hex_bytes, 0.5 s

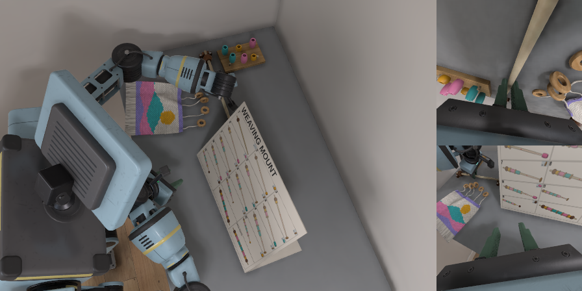R -94 1309 518, 46 70 55, 76 0 -65, 40. L 40 1419 930, -8 82 57, -95 11 -29, 9. Base. Camera 1440, 3 90 43, 100 -3 0

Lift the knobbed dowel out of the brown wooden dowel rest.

800800800800800800C3D71483866477D7F7732FFE800800800
